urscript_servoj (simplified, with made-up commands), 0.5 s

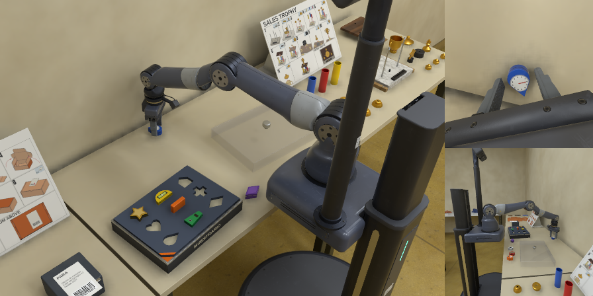R joints -12 89 20 0 71 -24, 720 141 25, 0 0 -100, -59 81 0, 54. Torso joints 556. Base. Camera -524 1036 1232, 54 -54 -65, -69 -72 2
servoj([-0.2099, 1.5576, 0.3404, 0.0002, 1.2381, -0.4196])
rq_move(131)
set_torso([0.556])
set_base([0.000, 0.000, 0.0000])

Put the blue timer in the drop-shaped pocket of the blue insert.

servoj([-0.2096, 1.5605, 0.3386, -0.0003, 1.2378, -0.4195])
rq_move(219)
set_base([0.000, 0.000, 0.0001])
